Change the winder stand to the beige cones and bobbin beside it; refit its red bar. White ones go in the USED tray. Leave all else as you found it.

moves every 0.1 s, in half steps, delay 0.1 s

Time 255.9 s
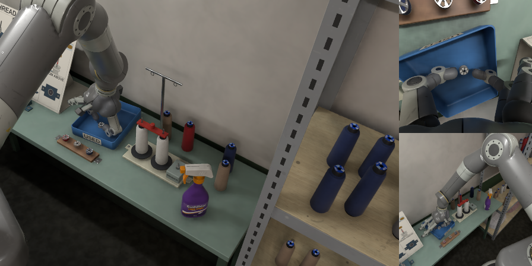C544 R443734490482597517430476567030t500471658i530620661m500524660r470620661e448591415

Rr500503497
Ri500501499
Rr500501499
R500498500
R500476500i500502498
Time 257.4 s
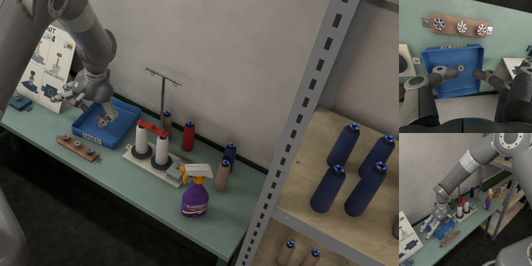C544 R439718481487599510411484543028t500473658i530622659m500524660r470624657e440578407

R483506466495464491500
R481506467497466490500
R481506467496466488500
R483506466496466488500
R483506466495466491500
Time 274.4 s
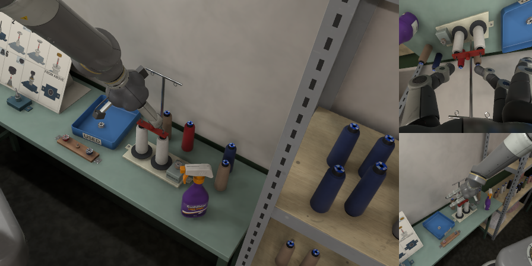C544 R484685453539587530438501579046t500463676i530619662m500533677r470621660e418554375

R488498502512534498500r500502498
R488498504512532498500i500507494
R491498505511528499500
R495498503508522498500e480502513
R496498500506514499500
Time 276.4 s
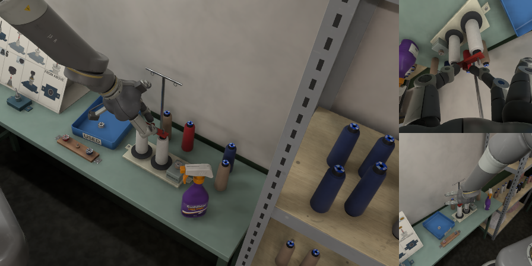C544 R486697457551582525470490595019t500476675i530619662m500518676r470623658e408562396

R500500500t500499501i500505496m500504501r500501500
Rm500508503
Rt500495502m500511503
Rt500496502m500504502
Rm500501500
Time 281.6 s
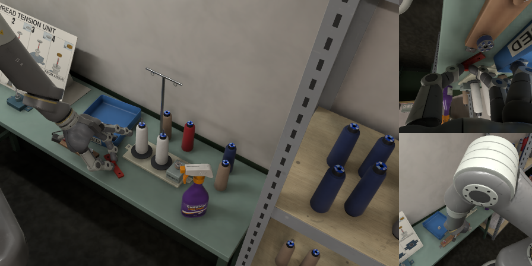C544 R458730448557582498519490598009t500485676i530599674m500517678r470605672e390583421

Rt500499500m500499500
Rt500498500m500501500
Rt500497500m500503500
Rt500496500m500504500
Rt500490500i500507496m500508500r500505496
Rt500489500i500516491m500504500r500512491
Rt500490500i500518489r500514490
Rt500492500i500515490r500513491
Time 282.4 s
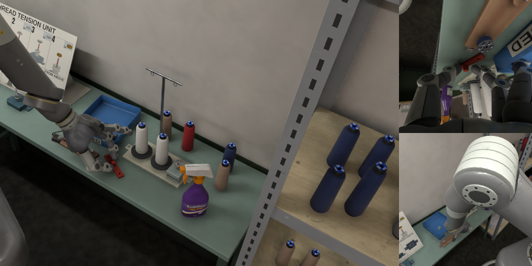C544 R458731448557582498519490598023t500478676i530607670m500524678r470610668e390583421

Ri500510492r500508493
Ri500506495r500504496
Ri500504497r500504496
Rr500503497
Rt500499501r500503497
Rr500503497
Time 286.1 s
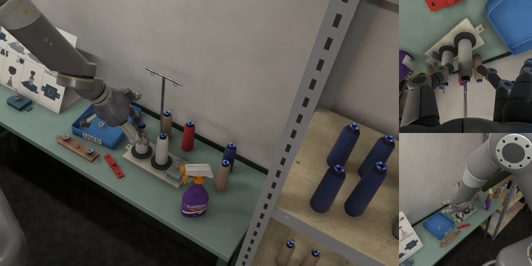C544 R478709461552583521469496595053t500461676i530624657m500537679r470619662e403570408

Rt500505500m500495500
Rt500513500m500487500
Rm500487500
Rt500513500m500488500
Rt500504499m500495498r500505495
Rt500506498i500497503m500490496r500503498
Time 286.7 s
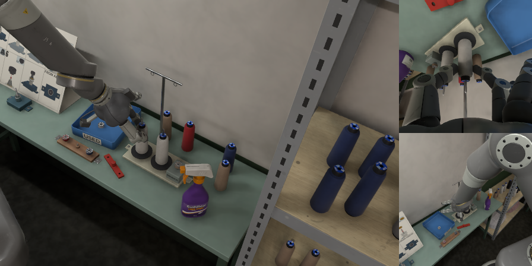C544 R478709462552583521469496595030t500472676i530624657m500525679r470619662e403569408

Rt500509496i500493506m500484493r500498501
Ri500491507m500485495r500494504
Rt500510497i500492506m500484495r500492506
Ri500492506r500492505
Ri500492505m500485495r500492505
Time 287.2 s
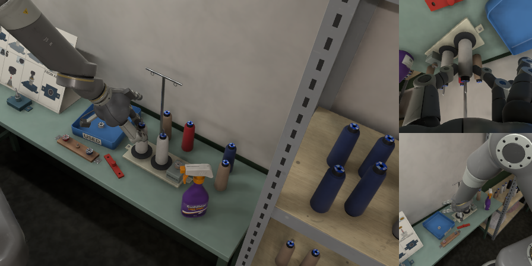C544 R478709462552583521469496595028t500473676i530615665m500524678r470614666e403570408

Ri500492505r500492505
Ri500492505r500492505
R500496500i500492505r500492505
R500480500i500492504r500494503
R500458500
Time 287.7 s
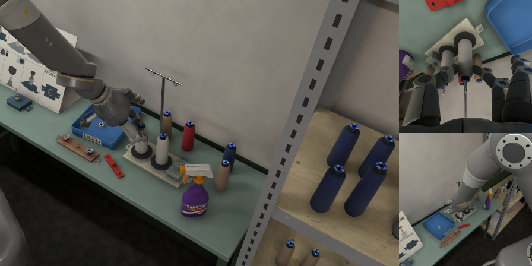C544 R478708462552583521469496595028t500473676i530604672m500524678r470601674e403569408

R500434500
R500414500i500496502r500497501
R500400500
R500396500
R500402500
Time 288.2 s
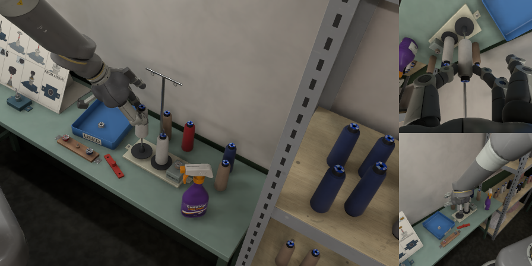C544 R478692462552583521469496595028t500473676i530597676m500524678r470596676e410558389

R496414502500502500500
R486440507500508500500
R474470516500514500500
R457504527499522498500
R442530532499528498500
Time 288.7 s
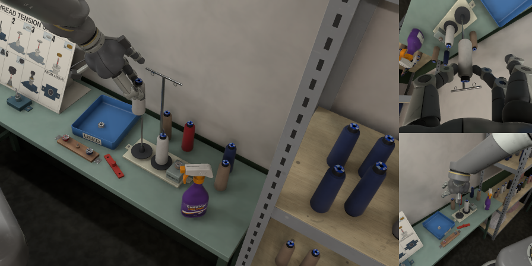C544 R475670463553583519474495596028t500473676i530595677m500524678r470595676e409554376

R432546538500534500500
R429550541500536500500
R426552540498536501500
R425554541500536500500
R426554540500536500500e462556583
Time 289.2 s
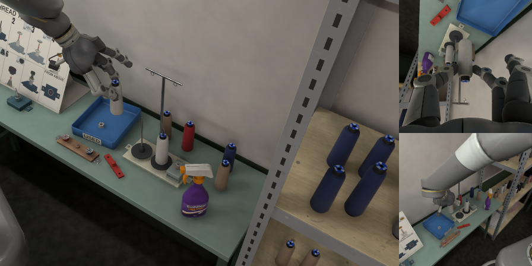C544 R457681473556583500505496600028t500473676i530595677m500524678r470595676e403562397

R428552539500536500500
R432548538501534502500
R439544534501530502500
R453534527500524500500
R467524519500516500500
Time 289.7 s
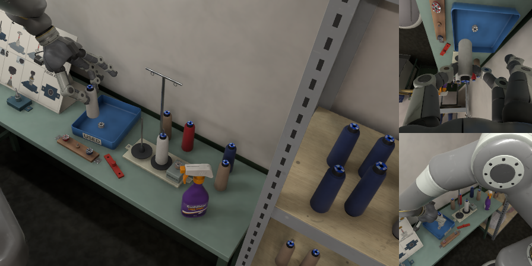C544 R438695483553583482538496592028t500473676i530595677m500524678r470595676e395578417

R484512508501508502500
hold
R502500499
hold
R500500500500500500500
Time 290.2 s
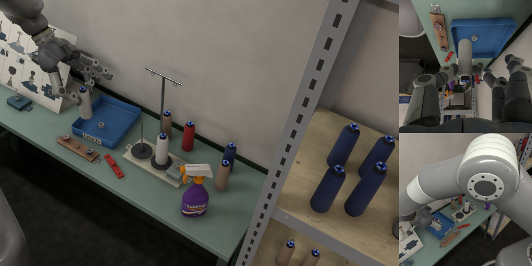C544 R433699485551583478545496589028t500473676i530595677m500524678r470595676e393583421

hold
R500502500
R500518500
R500538500
R500548500498500501500
R500548500
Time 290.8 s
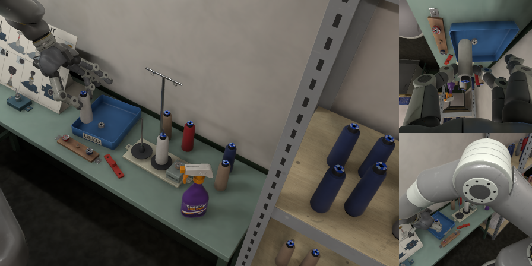C544 R433704485551583477545496589028t500473676i530595677m500524678r470595676e393585423

R500536500501500502500
R500524500
R500518500
R500516500
hold
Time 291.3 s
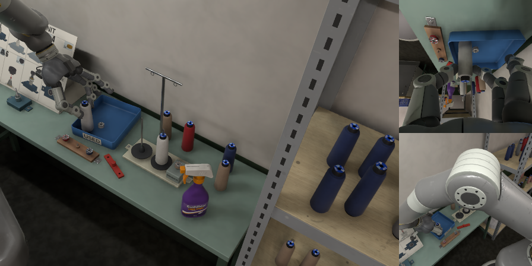C544 R433713486551583477546497589027t500473676i530595677m500524678r470595676e393590427

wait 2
Rt500510497m500490497r500499500
Rt500500502i500499500m500497501r500499501
Rt500477507i500498500m500516505r500498501
Rt500451506i500497501m500540507r500497502
R502504499t500444499i500497501m500551502r500496501
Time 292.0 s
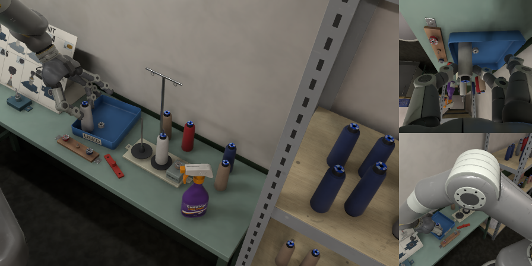C544 R433713486551583477545497589035t500468679i530593677m500527680r470594677e393590427

Rt500457494i500498501m500547495r500497501
Rt500474493m500528494
Rm500516495
Rt500494498
Rt500496498
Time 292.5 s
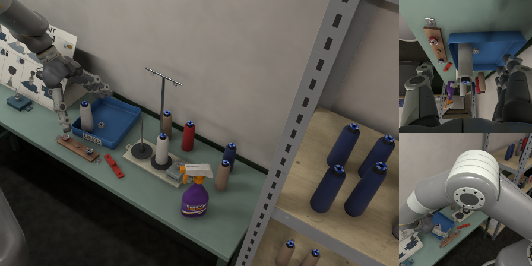C544 R433714485551583477546497589152t500411677i530591678m500587679r470590678e393590427

Rt500498499
R499496498t500502499i500496500m500497500r500496500
R496482500t500511500i500488500m500488500r500488500
R493464504t500512500i500488500m500488500r500488500
R491456505t500510500i500489500m500489500r500489500
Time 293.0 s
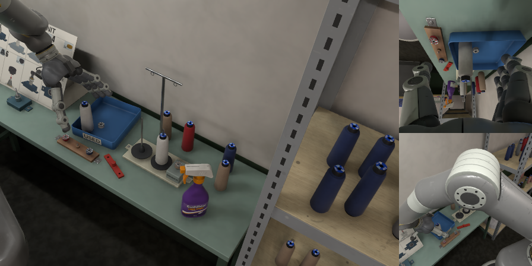C544 R433712486551583477545497589149t500412676i530585678m500585679r470584679e393589427

R491454505t500508500i500489500m500489500r500489500
R496454505499500498500t500507500i500489500m500489500r500489500
R503456505t500506500i500489500m500489500r500489500
R516464505498498496500t500507499i500489500m500489500r500489500
R533476503496498493500t500507499i500489500m500489500r500489500
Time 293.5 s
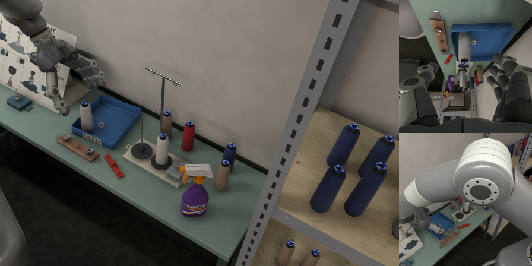C544 R431700487551583478545496589117t500426677i530566678m500566678r470566678e392584422

R542492503495498491500t500508500i500488500m500489500r500489500
R547502503496496493500t500509500i500488500m500489500r500489500
R547506503496496493500t500510500i500488500m500489500r500488500
R546508501498496492500t500511500i500488500m500488500r500488500
R544508502498496492500t500511500i500488500m500488500r500488500
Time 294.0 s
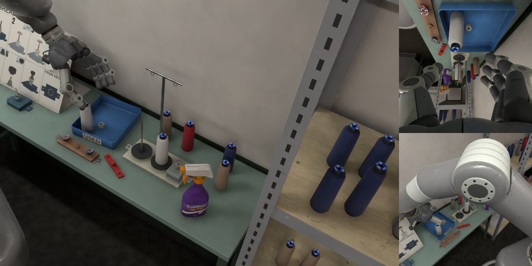C544 R442697488557579476542497591089t500437676i530548678m500549678r470549678e394586424

R546508501498498492500t500511500i500488500m500488500r500488500
R546508501496498493500t500510500i500495500m500494500r500495500
R546508501496496493500t500511500i500495500m500495500r500495500
R546508501498496492500t500512500
R546508501498496492500t500512500i500498500
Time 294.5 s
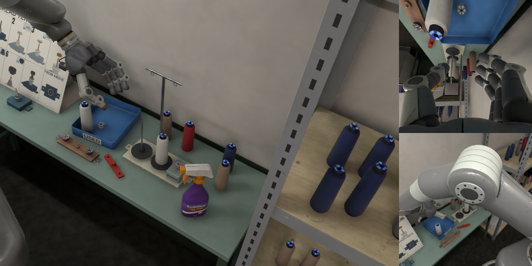C544 R455699489563574476540496592060t500452676i530535678m500535679r470536678e396589427

R545508504498496492500t500502499i500498499m500497499r500498499
R547508503496496493500t500503500i500500499m500499500r500499500
R547510500496496493500t500503500i500499500m500499500r500499500
R545510499498496492500t500508499i500498500m500497500r500497500
R543512496497496490500t500501500i500500501m500500499r500500499
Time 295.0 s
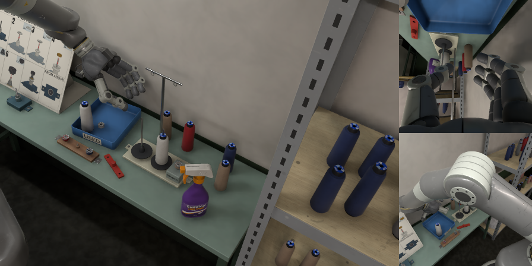C544 R468702489569569476536497593048t500461676i530532678m500533678r470533678e399594430

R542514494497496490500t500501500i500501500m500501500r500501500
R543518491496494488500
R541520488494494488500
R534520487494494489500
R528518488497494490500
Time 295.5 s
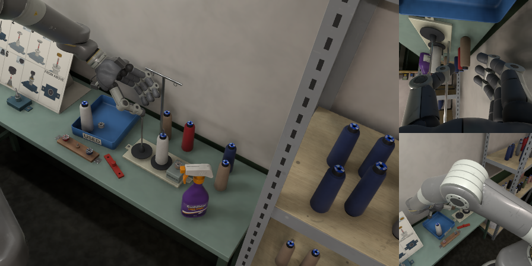C544 R480706487576560476532497595045t500464676i530533678m500533678r470533678e399600434

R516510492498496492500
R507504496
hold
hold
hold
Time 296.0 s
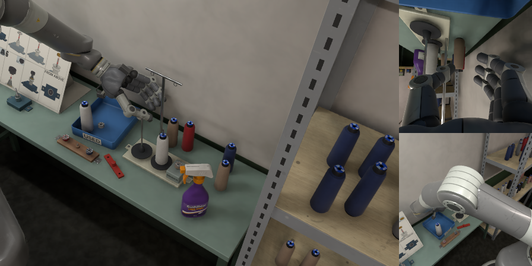C544 R484708486580556477529497596045t500464676i530533678m500533678r470533678e399602436

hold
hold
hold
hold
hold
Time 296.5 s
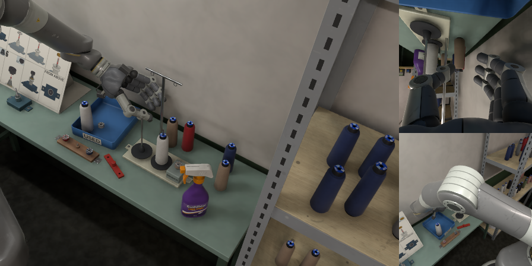C544 R484708486580556477529497596045t500464676i530533678m500533678r470533678e398602435

hold
R481482498
R460460496
R447436489499494503500
R445420481497486504500
R452406473495478507500
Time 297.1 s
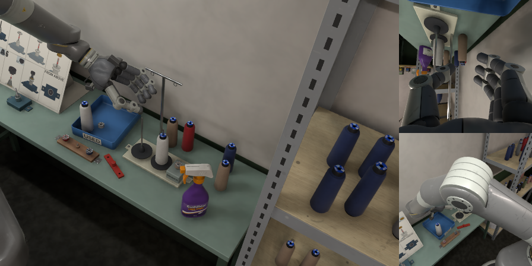C544 R475698484580557480525498597045t500464676i530533678m500533678r470533678e394595431

R461400468493472508500
R471400466491468509500
R474404464491466509500e504410390
R476408463492466511500
R477412465492466511500
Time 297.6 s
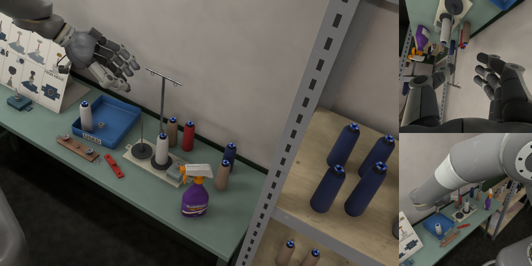C544 R466672476578563500495505600045t500464676i530533678m500533678r470533678e392568404

R485424467491466509500
R492440468491466509500
R498456470492466511500
R505470470494466510500
R515486472494466510500
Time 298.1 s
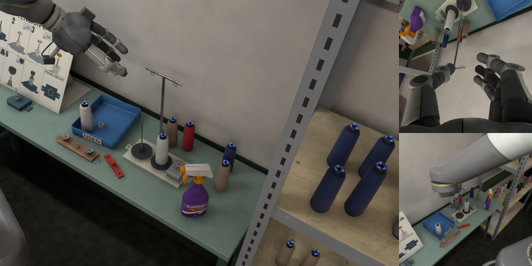C544 R462655467567571521461510592045t500464676i530533678m500533678r470533678e401553373

R520500474492466511500
R527516475492466511500
R533530476492466511500
R536536479492468511500
R535538480494468510500
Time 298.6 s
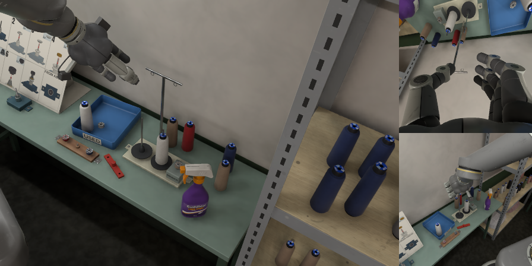C544 R469659460551579534433511573045t500464676i530533678m500533678r470533678e407550358

R529534483495472507500
R525526487497480506500
R520520490498484505500
R519520488496484505500
R519520488496484505500
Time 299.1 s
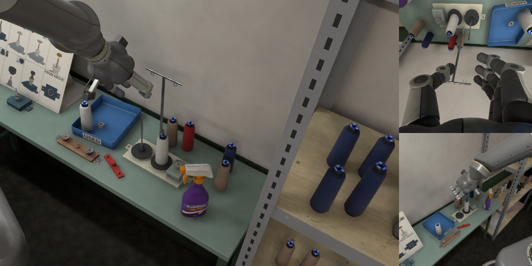C544 R476667457537583541418509557045t500464676i530533678m500533678r470533678e409551359

R519520493497484504500
R518518491497484504500
R518518491496484505500
R518520491496484505500
R518522491497482506500
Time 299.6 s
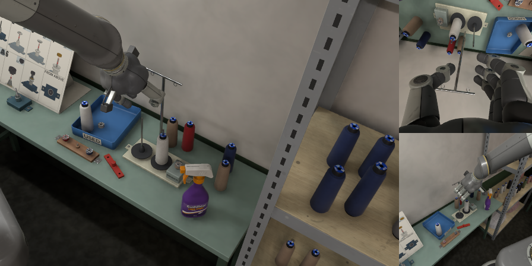C544 R481672454528586543410507544045t500464676i530533678m500533678r470533678e411551364

R521524489497480506500e533506517
R525526487497478506500
R527530486497476506500
R520524490498482505500
R512514494499488503500
